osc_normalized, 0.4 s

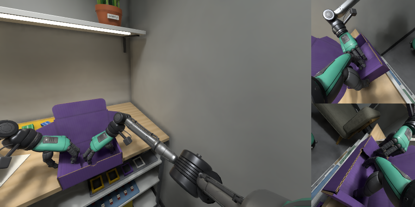R 608 -7 17, 21 6 -98, -18 98 2, 83, tips 15 -3 124, 23 95 125, 6 96 125, -10 40 66, -22 39 60. L 588 121 64, 9 1 -100, -13 99 0, 37, tips 15 -20 124, 23 -73 125, 6 -72 125, -10 -40 66, -22 -39 59. Base. Head -26 17. Camera 148 -41 492, 81 -42 -41, -43 -90 6

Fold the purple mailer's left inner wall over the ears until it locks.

[0.000, 0.000, 0.000, 0.000, 0.000, 0.000, -0.40, -0.007, 0.001, 0.000, 0.000, 0.000, 0.000, 0.000, 0.000, 0.000, 0.000, 0.000, 0.000, 0.000, 0.000, 0.000, 0.000, 0.027, -0.080, -0.041, -0.007, -0.004, 0.36, 0.001, -0.021, 0.000, 0.001, 0.003, -0.001, 0.000, -0.017, -0.002, 0.000, 0.000, 0.000, 0.000, 0.000, 0.000, 0.000, 0.000, 0.000, 0.000, 0.000]
